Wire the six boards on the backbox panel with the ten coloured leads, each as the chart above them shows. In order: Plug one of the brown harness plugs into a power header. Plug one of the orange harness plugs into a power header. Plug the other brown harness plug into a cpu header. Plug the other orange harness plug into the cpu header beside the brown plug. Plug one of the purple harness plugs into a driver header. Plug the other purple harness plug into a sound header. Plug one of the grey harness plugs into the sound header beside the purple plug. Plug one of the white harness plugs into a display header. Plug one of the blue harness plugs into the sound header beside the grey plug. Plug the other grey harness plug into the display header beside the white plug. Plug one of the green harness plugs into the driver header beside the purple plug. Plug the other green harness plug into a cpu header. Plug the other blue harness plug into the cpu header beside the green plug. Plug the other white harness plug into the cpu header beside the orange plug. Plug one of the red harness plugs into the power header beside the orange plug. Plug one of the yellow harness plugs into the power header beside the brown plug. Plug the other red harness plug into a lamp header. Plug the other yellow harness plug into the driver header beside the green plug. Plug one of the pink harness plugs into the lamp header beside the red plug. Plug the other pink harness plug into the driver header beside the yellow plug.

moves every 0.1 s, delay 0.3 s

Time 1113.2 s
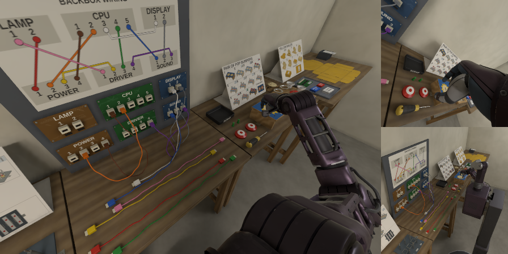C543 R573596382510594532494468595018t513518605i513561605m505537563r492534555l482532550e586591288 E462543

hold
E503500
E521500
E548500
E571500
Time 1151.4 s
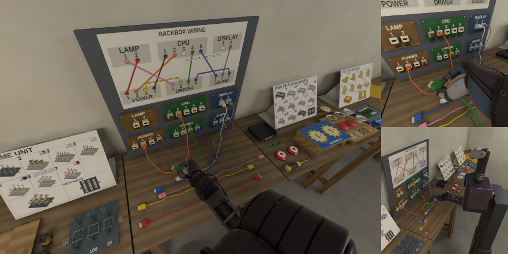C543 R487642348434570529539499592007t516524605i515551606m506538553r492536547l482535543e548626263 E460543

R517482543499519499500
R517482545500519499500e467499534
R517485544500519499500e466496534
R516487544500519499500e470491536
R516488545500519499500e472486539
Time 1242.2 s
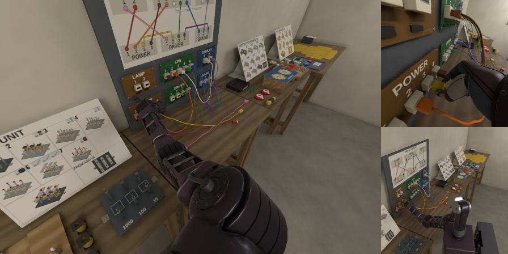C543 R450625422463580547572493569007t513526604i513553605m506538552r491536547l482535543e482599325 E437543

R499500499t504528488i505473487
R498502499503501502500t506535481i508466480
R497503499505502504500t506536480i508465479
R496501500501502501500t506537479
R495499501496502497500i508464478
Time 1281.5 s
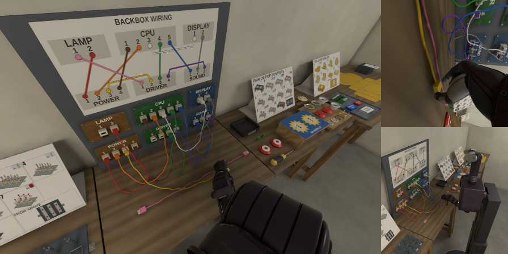C543 R541673359560571536454495589017t513519604i513560605m505537562r492534555l482533550e532629258 E453543

R499500500
Rt500504501i500495500
hold
Rt500504500i499495500
Rt501506500i500495500
Ri500494500
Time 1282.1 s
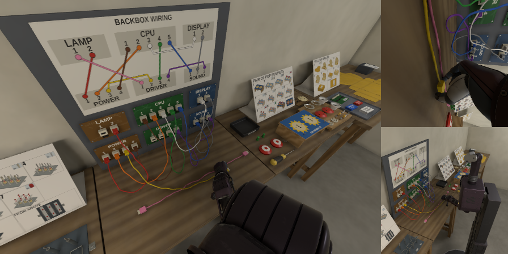C543 R541675359560571536454495589015t512520605i513558606m505537562r492534555l482533550e532629259 E453543

Rt501505500i501494500
Rt501504499i501495499
Rt502511496i502489496m500500498r500500498l500500498
Rt501511496m500500497
Rt501509497i501492497r500500497l501500498
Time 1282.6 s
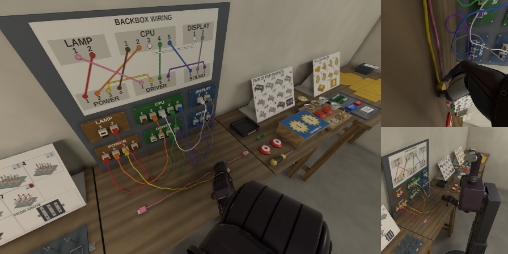C543 R541675359560571536454495589009t512524605i513553606m505537562r492534555l482533550e532629259 E453543

Rm500500497l501501498
Rr500500498
Rm500500497r500500498l500500498
hold
Rt501508498m500500497r500500498l500500498
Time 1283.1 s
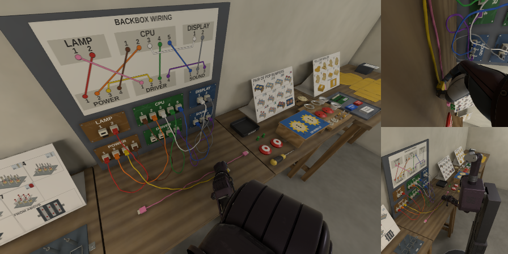C543 R541675359560571536454495589008t512525604i513553605m506537557r492534551l482534546e532629259 E453543

R499496499501499500500t501511497i501490497r500500498
R499491499501496500500i501489497m500500498r500500498l500501498
R498483499500492499500m500501498r500501498
R495473499500487499500t501512497
R491467498500484500500
R487464498500482500500t501513497i502488496r499501499l500501499e553480505
R480467498500481499500t502515495i503485494e550477512
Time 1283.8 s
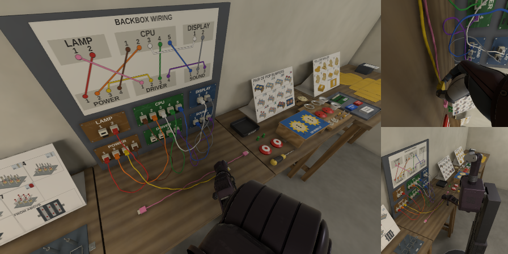C543 R540669359558571541447495584008t512525604i513552605m506538554r492534548l482534544e541627257 E453543

R470471497500480499500t502518494i503483493e540480516
R463477497500481499500t502520493i503481492r500501499e527485518
R458480497500480499500t503522491i504479491e519488522
R456481497500480500500t503525490i504477490r500501500e515489526
R456482498500481500500
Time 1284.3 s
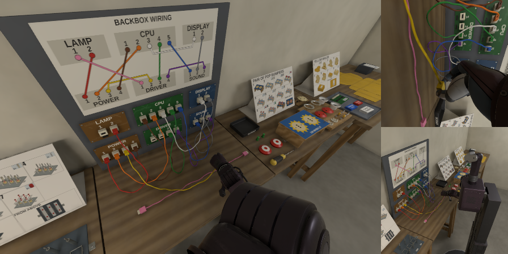C543 R529652358541570558421495562008t512525604i513552605m506538553r491535547l482535543e563617263 E453543

R456482498500481500500t503524490
R455481498500480499500
R455481498500480499500
R457482498500481500500
R464485499500484500500
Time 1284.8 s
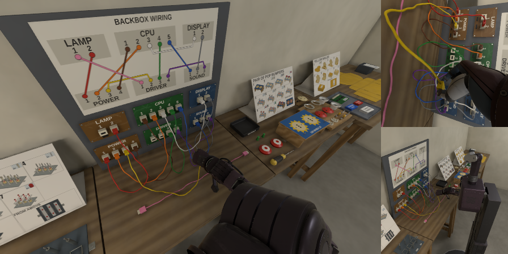C543 R505642357519570569405497530007t511526604i515552605m506538553r491536547l482535543e568612279 E453543

R474489499500488500500
R485493499500493500500t506523491i502476489
R494497499t506520493i501479491
R498499499t505512496i500486495m500500499
Rt504510497i500489496
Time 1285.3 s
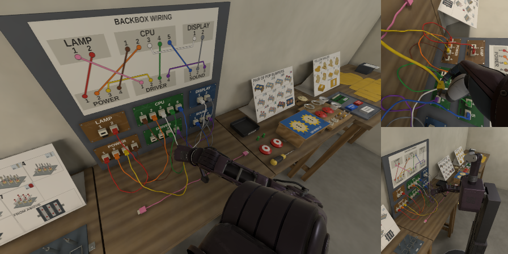C543 R487635357500569572400498502006t511526604i515552605m506538553r491536547l482535543e568607294 E453543

R499500500
hold
Ri501490497
Re497505495
Re491514487
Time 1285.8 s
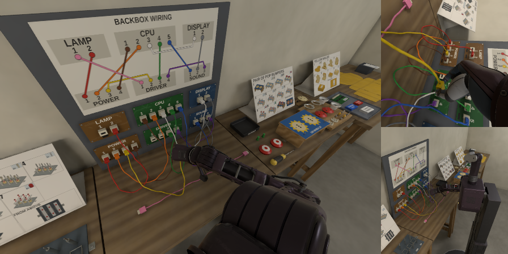C543 R486634357499569572400498501008t515525604i513552605m506538552r491536547l482535543e567606295 E453543

Rt500511497e486519481
Re482521480
Re482519481
hold
hold
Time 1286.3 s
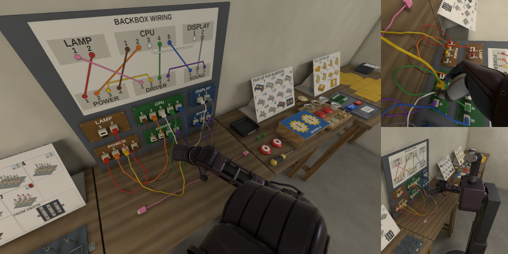C543 R486635357499569572400498501008t515525604i513552605m506538552r491536547l482535543e562614288 E453543

hold
R497502502500498500500t499511497i502489497
R494503506499495500500
R489507513499491500500e502490523
R485510519499487500500e502484533
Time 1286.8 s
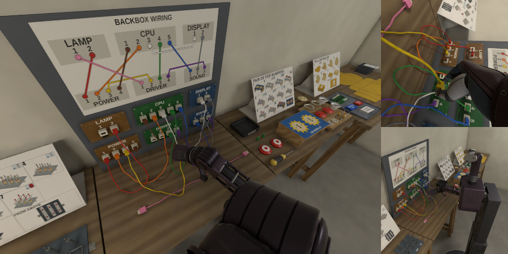C543 R486635357499569572400498501008t515525604i513552605m506538552r491536547l482535543e559616286 E453543

R482513523498484500500t501513497i502488496e502477543
R481514526498482500500t502515495i502485494e498472548
R482514527498481500500t502518494i502483493e490473546
R483514528498482500500t502521493i503480492e479482539
R482513528498483499500t502523491i504478491e468494529
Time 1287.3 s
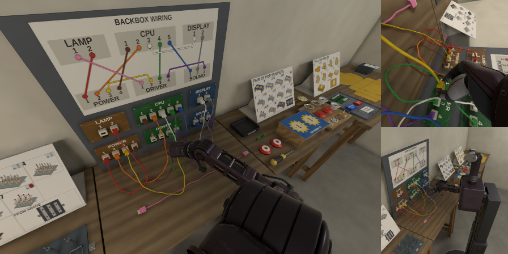C543 R479640366483571568402498479008t513525604i514552605m506538552r491536547l482535543e560607304 E453543

R481512527498484500500t503525490i505476489
R482510523499487501500
R484508521499492500500
R487506519500496499500t502518494i503482493
R489505516t502521493i504480492
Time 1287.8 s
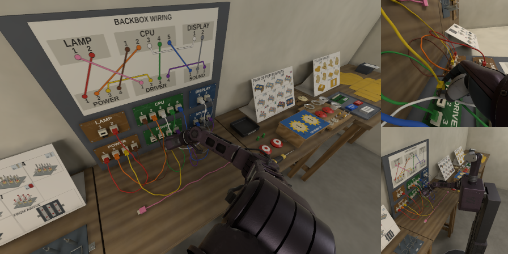C543 R468648382462573557415496448007t513525604i513552605m506538552r491536547l482535543e542604319 E453543

R492503511500500500500t501519494i503482493
R495502506t501512496i501488496
Ri497488496
R499500500
hold
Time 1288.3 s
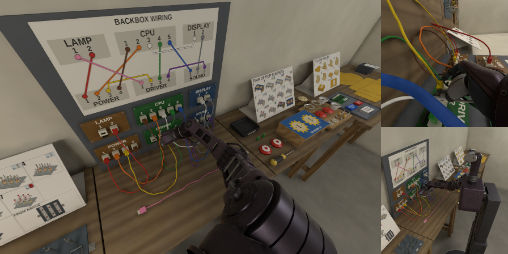C543 R463651389460574555417496445007t510526604i516552605m506538552r491536547l482535543e529602324 E453543

hold
R500499499
hold
hold
hold
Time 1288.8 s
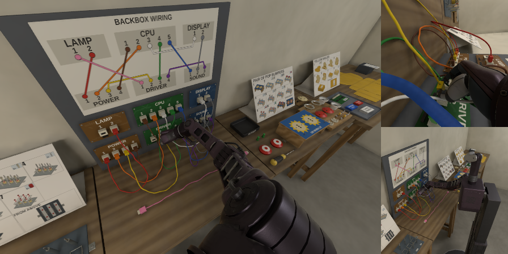C543 R463651390460574555416496445008t512525604i514552606m506538552r491536547l482535543e529602324 E453543

hold
hold
R501499499
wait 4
R498499502498503502500
R496499504496505503500
R496499504
R497499503499501501500
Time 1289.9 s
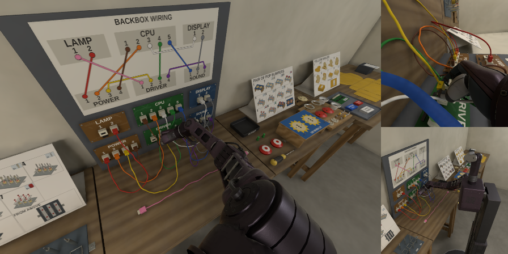C543 R463651390461574555416496445008t512525604i514552606m506538552r491536547l482535543e528602324 E453543

R498499502
R498499501
R498500501502500500500
Rt502514496i502486495
R498499501500500499500t502516495i502483494
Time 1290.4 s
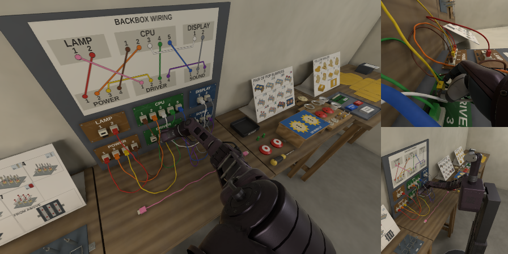C543 R462651393460574554414491449008t512525604i514552606m506538552r491536547l482535543e525602325 E453543

R497498502497500498500t502519494i502481493
R498499502499500498500t502521493i503479492
R498500502502500500500t502524491i504477490
Rt502526490i505475489
hold
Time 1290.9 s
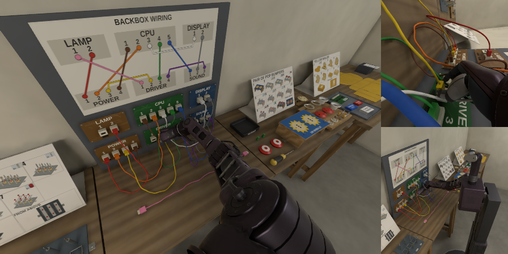C543 R461650393462576553414492449007t513525604i513552605m506538552r491536547l482535543e524601326 E453543

hold
hold
R498501502503500502500t504535482i507466480m500500501
R498502503505500503500t504538479i508463477
R498500504502499501500t504538478
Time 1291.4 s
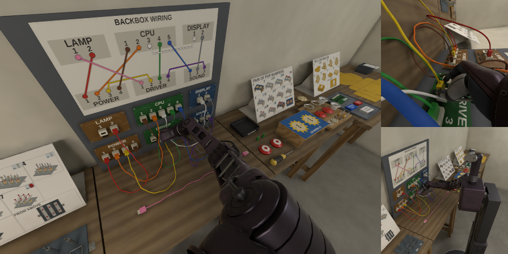C543 R461651393461574554414493449007t513526604i513552605m506538552r491536547l482535543e524601326 E453543

R497498505497499497500i508462476
R496498505495499496500t504537479
R496498506497499497500
R497500505502499500500
R497502504507500503500
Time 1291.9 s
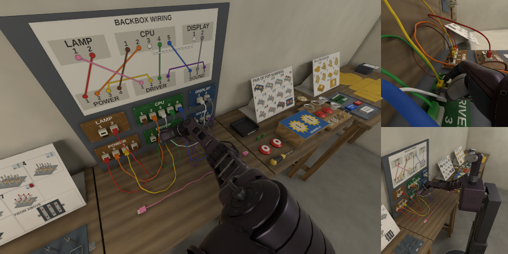C543 R461651394461574554415493447005t515528604i513554606m506538553r491536547l482535543e521600328 E453543

R497504504509500504500
R497504504508500504500
R496500505501500500500
R495496505492500495500
R495494506487500492500
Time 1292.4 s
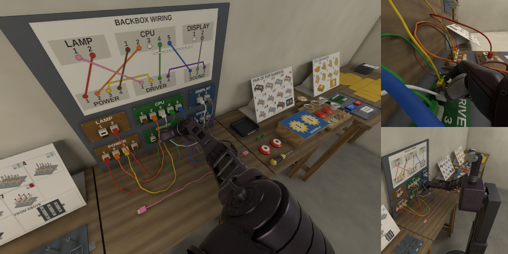C543 R460651395458569559416495446004t516531603i513556606m506538553r491536547l482535543e522602326 E453543

R495494506488500492500
R496498505498500498500
R497503503508501505500
R498506502514501508500
R498506503513500508500
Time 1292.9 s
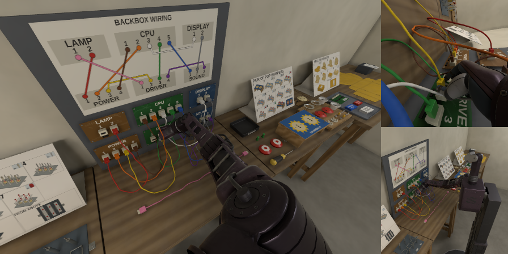C543 R460650395464580548416495445003t518532603i513557606m506538553r491536547l482535543e516595331 E453543

R497502504503500502500
R495498505493500495500
R495495506488500492500
R495494506488501493500
R496498505497501499500t499529482i509456475
